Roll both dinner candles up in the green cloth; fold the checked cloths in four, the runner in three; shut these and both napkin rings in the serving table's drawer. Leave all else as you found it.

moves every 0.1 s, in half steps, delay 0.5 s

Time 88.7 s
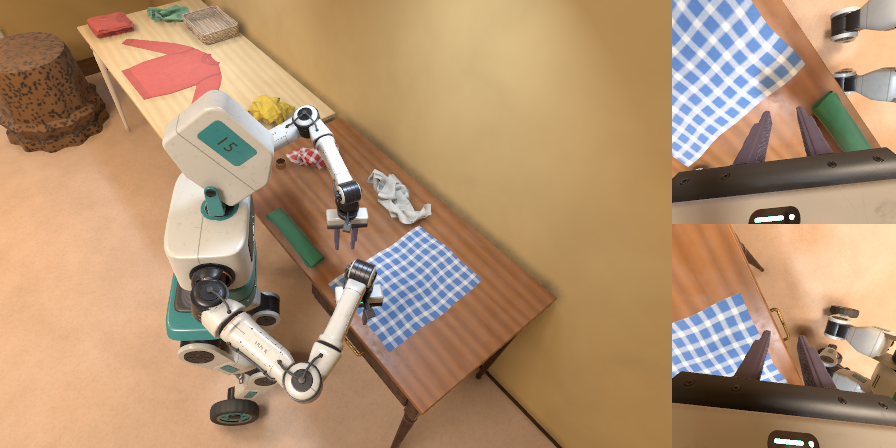C550 R520806409500600500400500493044e483756345 L516806480500600500400500494042e485725547

B500500421
B500500424
B500500427
B500500430
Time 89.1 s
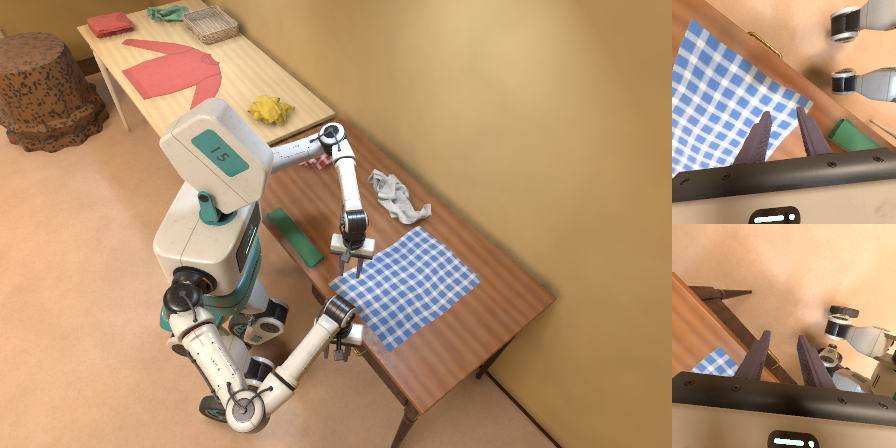C550 R503806379500600501402500522044e445756327 L519806448500600500403500522042e510725518

B500500434
B500500439
B500500444
B500500449
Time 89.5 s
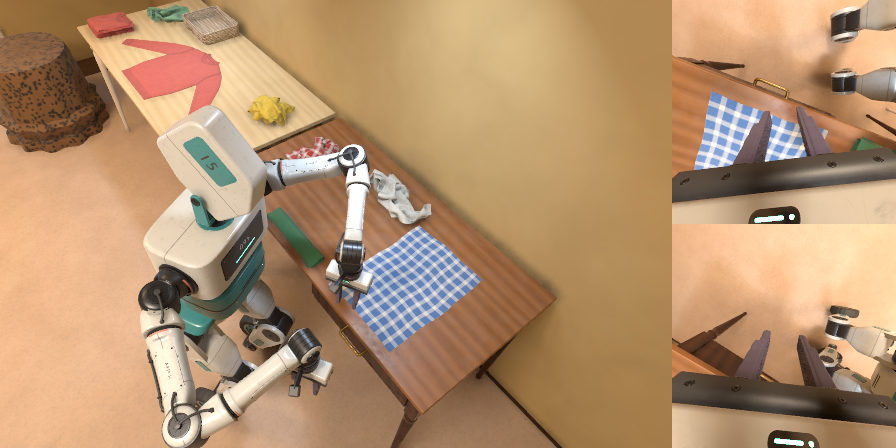C550 R485806361500600501409500542044e422756323 L515806425500600500409500542042e520725499

B500500455
L501500501 B500500462
B500500469
R503500500 B500500475
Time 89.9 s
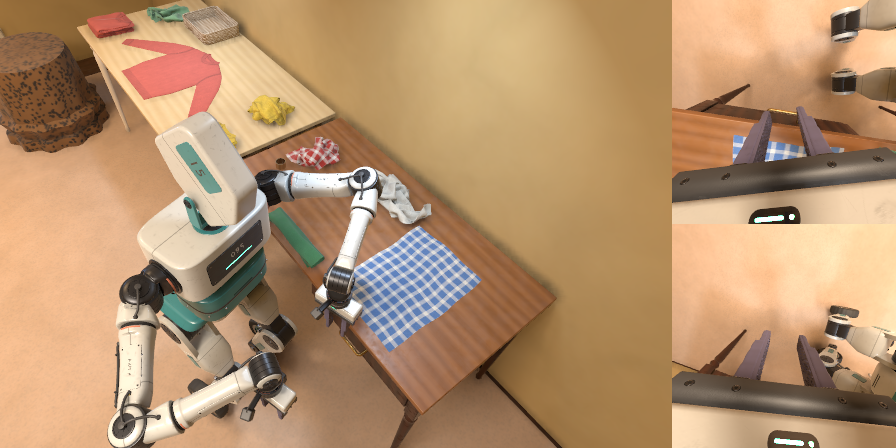C550 R464806347500600501420500559044e395756323 L507806405500600500420500560042e527725476

B500500482
B500500489
L501500501 B501500495
R502498501 B506500499
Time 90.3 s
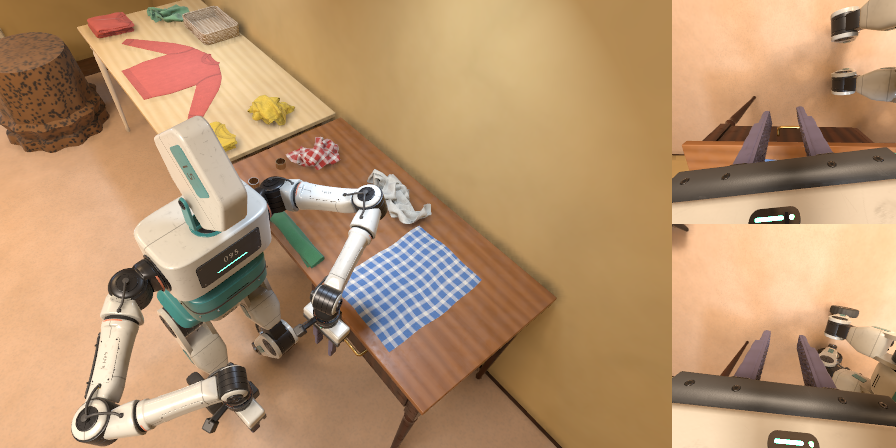C550 R449806341500600501429500570044e377756326 L499806391500600500429500570042e529725459

B515500500
B527500500
B538500500
B547500500
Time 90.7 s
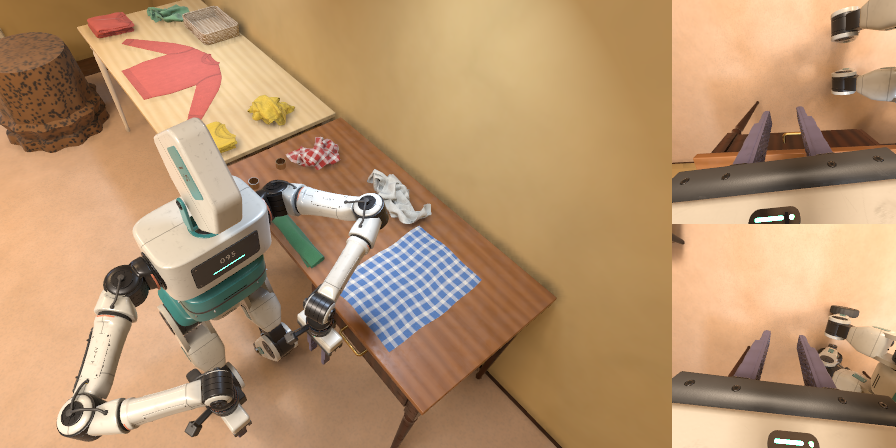C550 R442806338500600501433500574044e370756328 L495806386500600500433500574042e529725452

B554500500
B560500500
B564500499
B566500499
